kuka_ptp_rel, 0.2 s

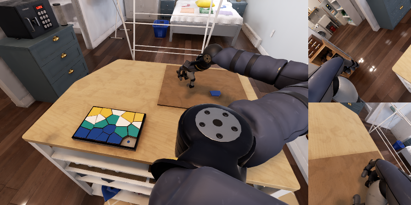R joints 88 132 -94 111 81 -48 15, 238 -656 61, 0 1 -100, 84 -54 -1, 28, tips 17 18 106, 16 76 107, 6 44 74, -10 40 66, -21 39 60. L joints 94 11 -69 82 55 -97 63, 610 -9 233, 1 0 -100, -100 0 -1, 96, tips 15 12 123, 21 -106 124, 4 -106 125, -13 -107 122, -28 -104 102. Torso joints 637. Base. Head -61 44. Camera 90 -72 498, 35 -63 -70, -88 -48 0

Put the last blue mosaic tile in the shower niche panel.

R: PTP_REL {A1 -0.79, A2 5.22, A3 -0.15, A4 -1.33, A5 -1.24, A6 0.86, A7 3.15}
